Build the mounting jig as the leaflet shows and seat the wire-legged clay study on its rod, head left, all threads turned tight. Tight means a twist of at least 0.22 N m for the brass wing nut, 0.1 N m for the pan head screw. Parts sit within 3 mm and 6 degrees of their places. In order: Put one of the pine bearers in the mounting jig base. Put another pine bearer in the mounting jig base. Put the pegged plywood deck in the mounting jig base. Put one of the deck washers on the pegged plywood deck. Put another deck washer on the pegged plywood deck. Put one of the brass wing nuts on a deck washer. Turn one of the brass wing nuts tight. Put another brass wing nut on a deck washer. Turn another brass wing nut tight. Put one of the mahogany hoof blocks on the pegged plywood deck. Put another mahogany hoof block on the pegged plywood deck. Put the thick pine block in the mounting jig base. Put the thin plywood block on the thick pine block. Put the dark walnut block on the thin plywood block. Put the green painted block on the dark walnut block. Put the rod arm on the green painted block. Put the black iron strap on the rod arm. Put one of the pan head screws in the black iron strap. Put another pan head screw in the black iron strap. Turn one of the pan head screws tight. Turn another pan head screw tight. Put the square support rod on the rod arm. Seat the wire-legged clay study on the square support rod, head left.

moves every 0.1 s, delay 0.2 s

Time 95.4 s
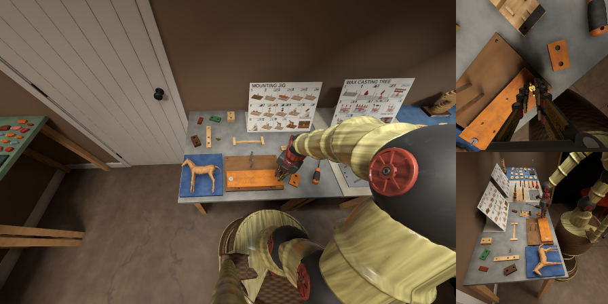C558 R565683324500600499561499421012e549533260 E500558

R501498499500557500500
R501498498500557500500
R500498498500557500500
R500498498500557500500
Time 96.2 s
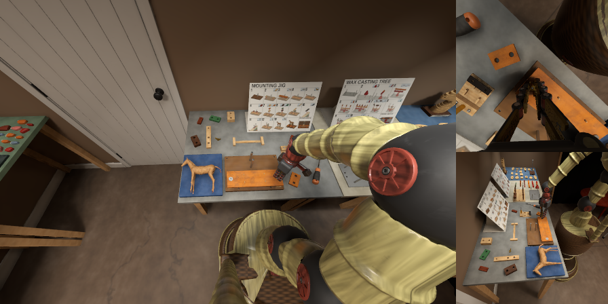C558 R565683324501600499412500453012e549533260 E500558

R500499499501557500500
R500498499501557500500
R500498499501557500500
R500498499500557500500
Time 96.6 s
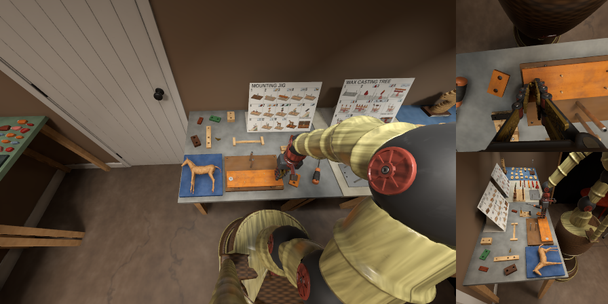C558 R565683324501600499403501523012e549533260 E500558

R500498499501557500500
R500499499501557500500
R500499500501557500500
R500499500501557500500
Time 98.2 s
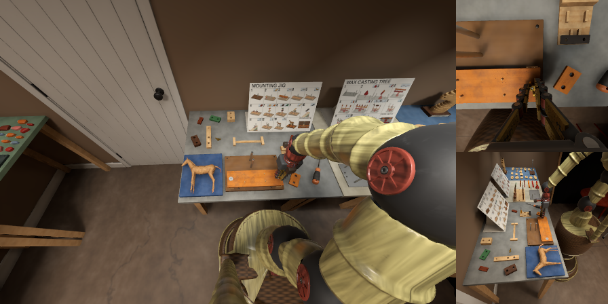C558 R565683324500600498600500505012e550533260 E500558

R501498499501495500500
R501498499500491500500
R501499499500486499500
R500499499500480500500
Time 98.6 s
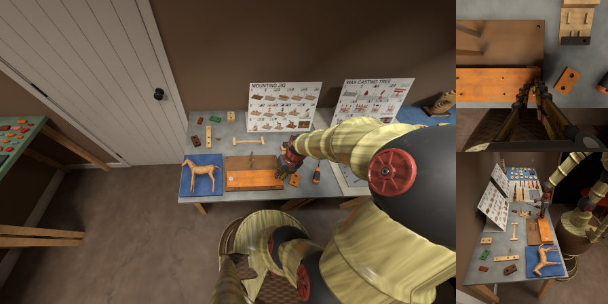C558 R565683324500600499599500511018e549533260 E500558

R500499499500472500500
R500499498500460500500
R500499498500449500500
R501499499500444500500
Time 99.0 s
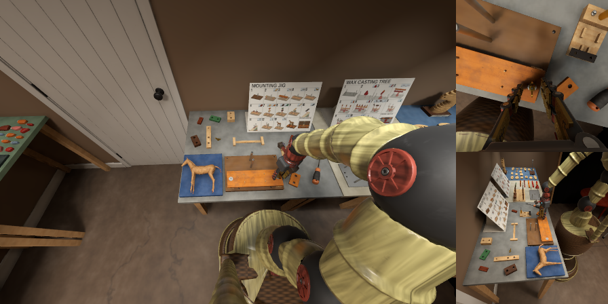C558 R565683324501600499582500558046e549533260 E500558

R501499499499443500500
R501499499499443500500
R500498499500442500500
R500498499500442500500
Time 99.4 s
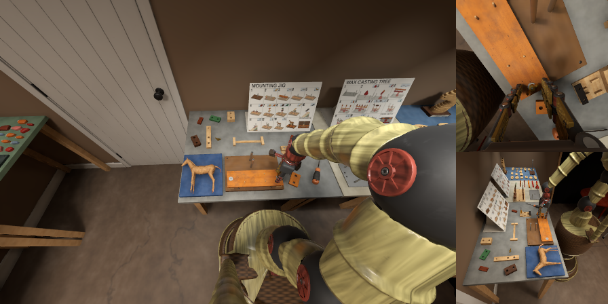C558 R565683324501600499524501597046e549533260 E500558

R500499499499443500500
R501499499499443500500
R501499499499442501500
R501498499500442501500
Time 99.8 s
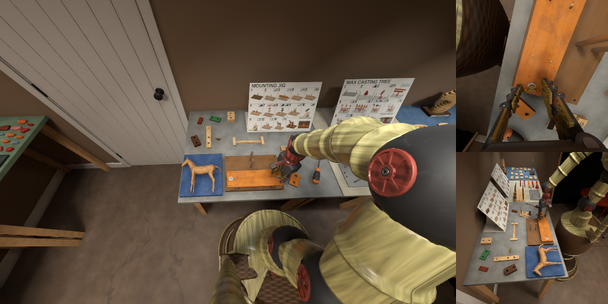C558 R565683324501600499444502583046e549533260 E500558

R501498499500443500500
R500499499500443500500
R500499499500443500500
R501499500500443500500
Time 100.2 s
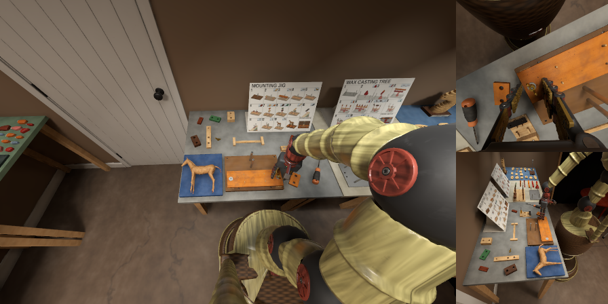C558 R565683324501600499401501515046e549533260 E500558

R501498499500442500500
R500499499500442500500
R500499499500443500500
R501499499499443500500
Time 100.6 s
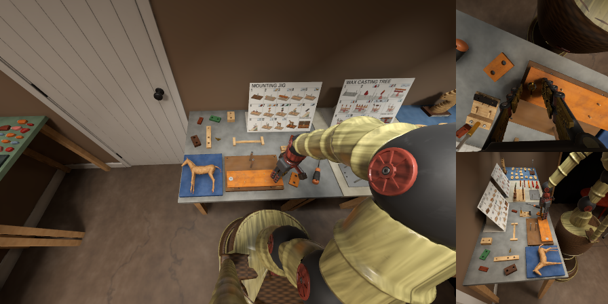C558 R565683324500600499422500437046e549533260 E500558

R501498499499443500500
R500498499500442500500
R500499499500442500500
R501499499500443500500
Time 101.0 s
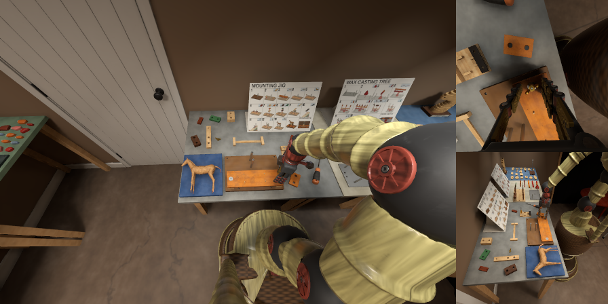C558 R565683324501600499493499400046e549533260 E500558

R501499500500443500461
R500498499500443500500
R500498499500446500500
R500498499500465500500
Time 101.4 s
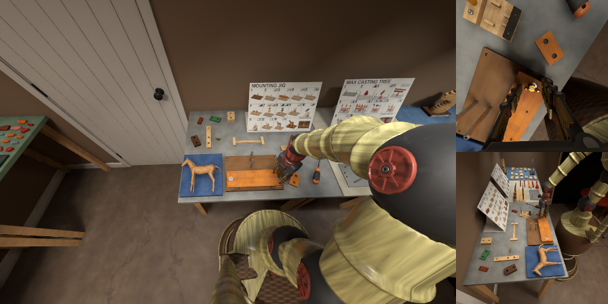C558 R565683324501600499568499427046e549533260 E500558

R501499499
R501499499500498500500
hold
hold
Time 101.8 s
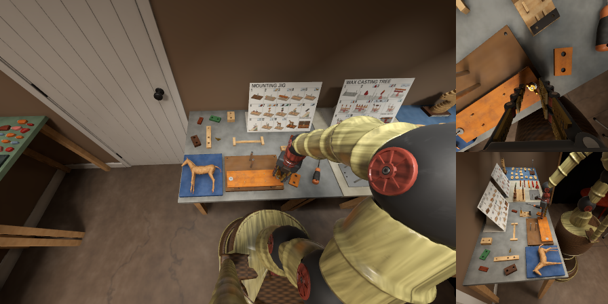C558 R565683324501600499588499452023e549533260 E500558

hold
hold
hold
R501498499500523500500
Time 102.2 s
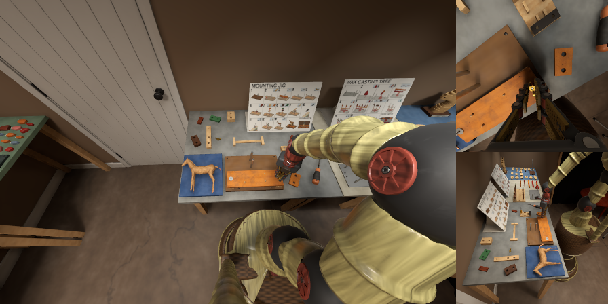C558 R565683324501600499588499452012e549532260 E500558

R501498499500546500500
R501498499500556500504
R501498499501556500500
R501498498501557500500
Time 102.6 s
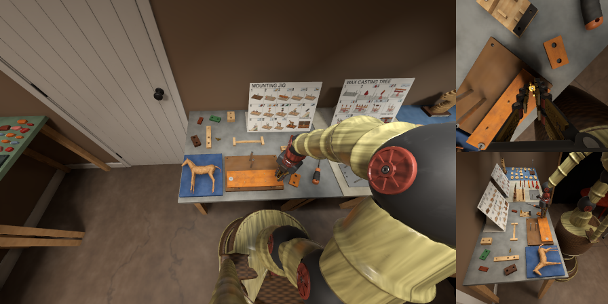C558 R565683324501600499544499410012e549533260 E500558

R501498498500557500500
R501498498500557500500
R500498498500557500500
R500498498500557500500
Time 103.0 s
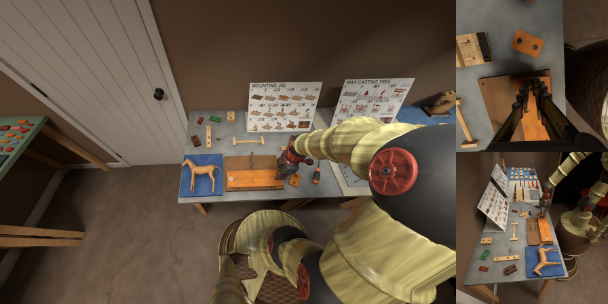C558 R565683324501600499464500407012e549533259 E500558

R500498498500557500500
R500498498500557500500
R500498498500557500500
R500499498500557501500
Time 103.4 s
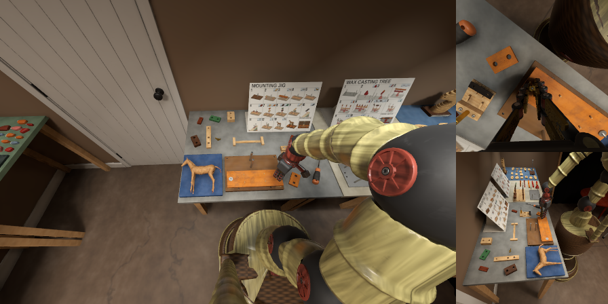C558 R565683324501600499407501462012e549533260 E500558

R500499498501557500500
R499498499501557500500
R499498499501557500500
R499498499501557501500
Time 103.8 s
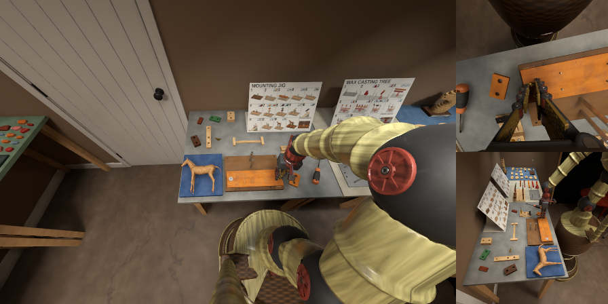C558 R565683324501600499405502532012e549533260 E500558

R499498499501557501500
R499499499501557500500
R500499499501557500500
R500498499501557500500
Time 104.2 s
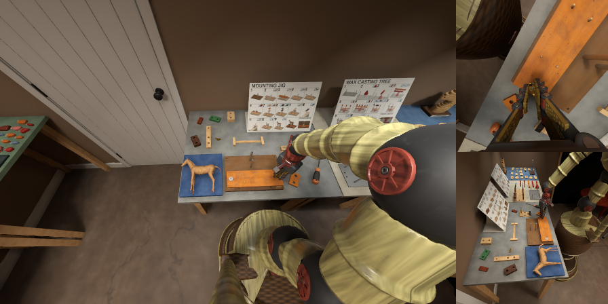C558 R565683324501600498468502595012e549533260 E500558

R500498499501557500500
R500498500501557500500
R500498500501557500500
R500498500501557500500
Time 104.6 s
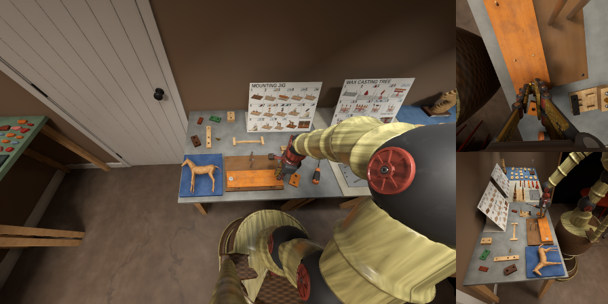C558 R565683324500600498547501588012e549533260 E500558

R500498500501557499500
R500498500501557499500
R500498499501554499500
R501498499501535499500
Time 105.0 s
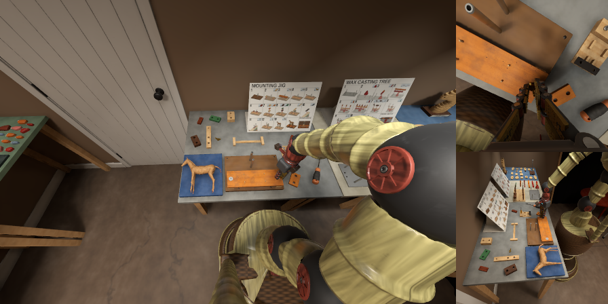C558 R565683324500600498597500526012e549533260 E500558

hold
hold
hold
R501498499500498500534
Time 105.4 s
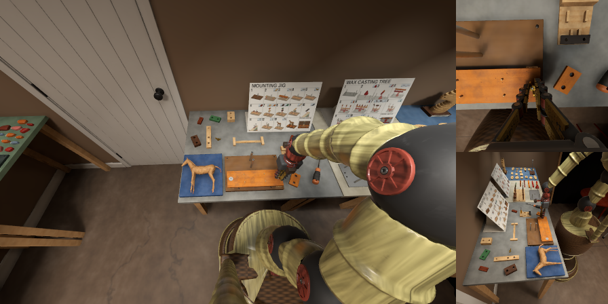C558 R565683324501600499600500505012e550533260 E500558

R501498499500496500500
R501498499500492500500
R501498499500486500500
R500499499500479500500
R500499499500472500500
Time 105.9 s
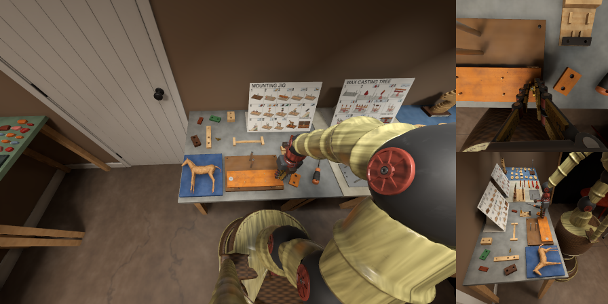C558 R565683324500600499599500517019e549533260 E500558

R500499499500461500500
R501499499500450500500
R501499499500444500500
R500499499500442500500
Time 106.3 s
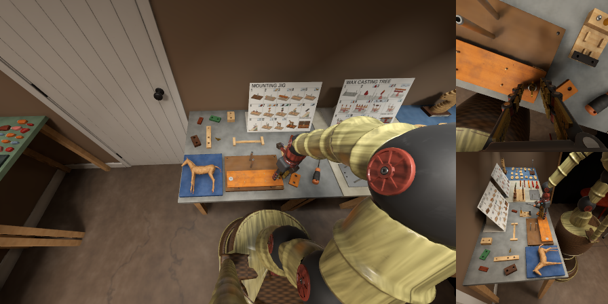C558 R565683324501600499582500557046e549533260 E500558

R500498499500442500500
R501498499500443500500
R501499499499443500500
R501499499499443500500
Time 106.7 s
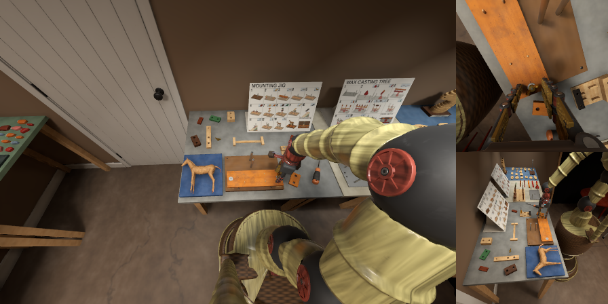C558 R565683324501600499503501600046e549533260 E500558

R500499499499442500500
R500499499500442500500
R500499499500443500500
R501498499500443500500
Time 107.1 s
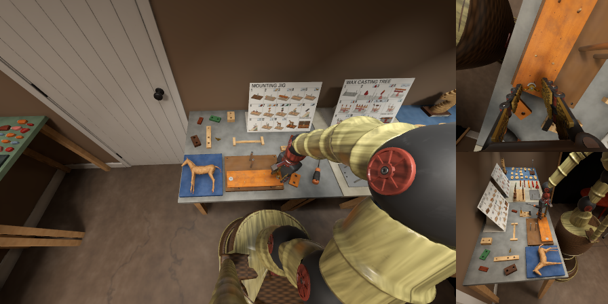C558 R564683324501600499436502577046e549533260 E500558

R501498499499443500500
R501499499499442500500
R501499499499442500500
R501499499500443500500
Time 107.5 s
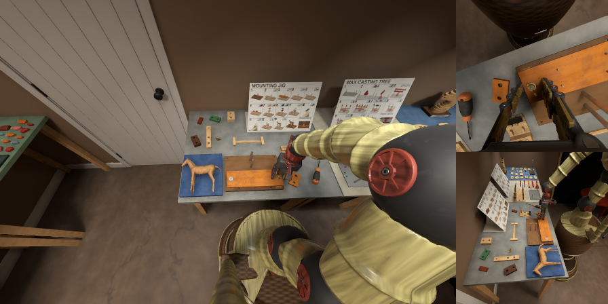C558 R565683324501600499400501495046e549533260 E500558

R500498499500443501500
R500498499500443500500
R501499500500442500500
R500499499500442500500
